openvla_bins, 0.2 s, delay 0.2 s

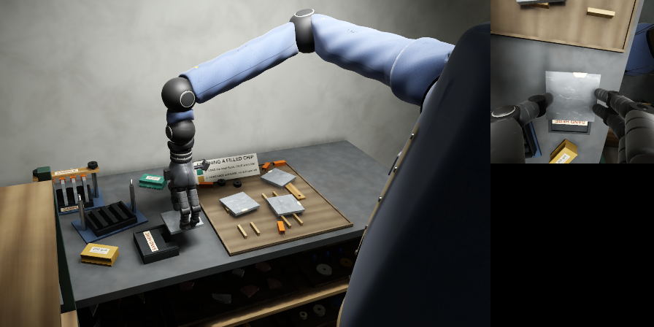R -185 145 1218, -6 89 46, 46 43 -78, 71, tips 0 -45 176, 15 48 178, -15 48 178. Camera 1654, 5 -88 -46

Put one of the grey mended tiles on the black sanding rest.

110 140 123 128 129 129 95 128 128 128 128 128 128 128 128 128
